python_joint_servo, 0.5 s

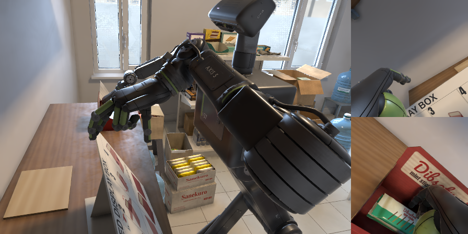R joints 62 101 -87 96 96 -28 -4, 369 -578 42, -1 0 -100, 100 -7 -1, 37, tips 15 11 124, 15 83 125, 6 44 74, -10 41 64, -22 39 58. L joints 117 51 -78 138 73 -99 86, 391 157 331, 25 2 -97, -97 -5 -25, 96, tips 16 12 123, 23 -101 126, 6 -106 126, -10 -40 66, -21 -39 59. Torso joints 443. Base. Camera 442 634 597, -30 -86 -42, -95 30 7
right.servo_j([1.077, 1.770, -1.521, 1.668, 1.674, -0.490, -0.072])
right.gripper.move(0.037)
right.move_thumb(0.015, 0.011, 0.124)
right.move_index(0.015, 0.083, 0.125)
right.move_middle(0.006, 0.044, 0.074)
right.move_ring(-0.010, 0.041, 0.064)
right.move_little(-0.022, 0.039, 0.058)
left.servo_j([2.035, 0.891, -1.367, 2.409, 1.281, -1.722, 1.506])
left.gripper.move(0.096)
left.move_thumb(0.016, 0.012, 0.123)
left.move_index(0.023, -0.101, 0.126)
left.move_middle(0.006, -0.106, 0.126)
left.move_ring(-0.010, -0.040, 0.066)
left.move_little(-0.021, -0.039, 0.059)
torso.move(0.443)
base.move(0.000, 0.000, 0.000)

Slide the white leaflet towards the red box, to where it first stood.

right.servo_j([1.155, 1.881, -1.464, 1.761, 1.690, -0.624, -0.081])
right.gripper.move(0.039)
right.move_thumb(0.015, 0.009, 0.124)
right.move_index(0.015, 0.085, 0.125)
right.move_ring(-0.010, 0.041, 0.065)
right.move_little(-0.021, 0.039, 0.060)
left.servo_j([1.997, 0.909, -1.366, 2.320, 1.343, -1.678, 1.438])
left.gripper.move(0.091)
left.move_thumb(0.015, 0.004, 0.125)
left.move_index(0.024, -0.099, 0.126)
left.move_middle(0.006, -0.101, 0.126)
left.move_ring(-0.010, -0.040, 0.065)
torso.move(0.441)
